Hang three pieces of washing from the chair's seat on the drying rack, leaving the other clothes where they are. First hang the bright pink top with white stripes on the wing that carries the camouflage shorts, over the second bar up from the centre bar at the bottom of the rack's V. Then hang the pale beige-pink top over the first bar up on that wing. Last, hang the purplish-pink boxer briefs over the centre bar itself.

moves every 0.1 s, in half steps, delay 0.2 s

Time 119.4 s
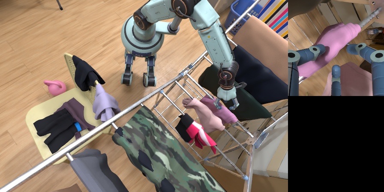C570 R637698307539582458465471411045t500469646i526515646m473516646e556605385

hold
hold
hold
hold
hold
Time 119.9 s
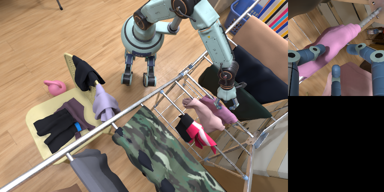C570 R637698307539582458465471411045t500469646i526515646m474515646e556605385

hold
hold
hold
hold
hold
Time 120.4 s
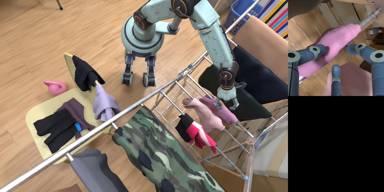C570 R637698307539582458465471411045t500469646i526515646m474515646e556605385

hold
hold
hold
hold
hold
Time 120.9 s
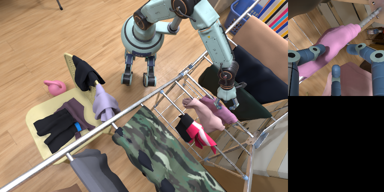C570 R637698307539582458465471411045t500469646i526515646m474515646e556605385

hold
hold
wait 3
R497482503
R495458507
R488432512
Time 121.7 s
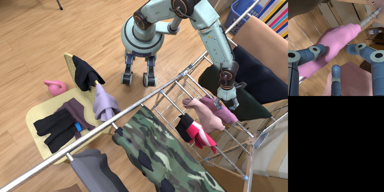C570 R637696307539582458465471411045t500469646i526515646m474515646e555605385

R481416520
R472402529495500496500
R463396541493500491500
R455398548489500489500
R452402551489500489500
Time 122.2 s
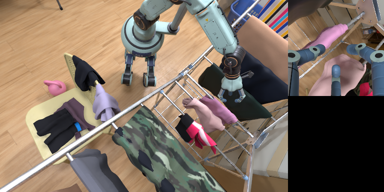C570 R632675313541579456464469412045t500469646i526515646m474515646e547597393

R449402552489500489500
R449404552488500488500
R456416547489500489500
R464426539492500492500
R475446528496500494500
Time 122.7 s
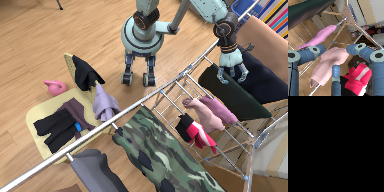C570 R619648327550569447461463416045t500469646i526515646m474515646e525586412

R483466519497498497500
R492484509
R497494503498500499500
hold
hold
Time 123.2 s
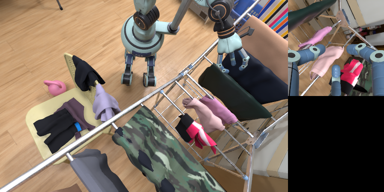C570 R613638333553564444460461417045t500469646i526515646m474515646e514585422

hold
hold
hold
hold
hold
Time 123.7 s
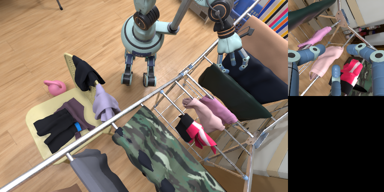C570 R613638333553564444460461417045t500469646i526515646m474515646e514585422

hold
hold
hold
hold
hold
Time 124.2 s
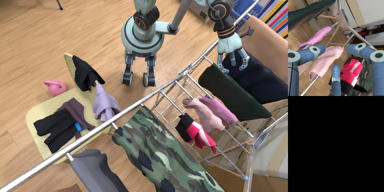C570 R613638333553564444460461417045t500469646i526515646m474515646e514585422

done
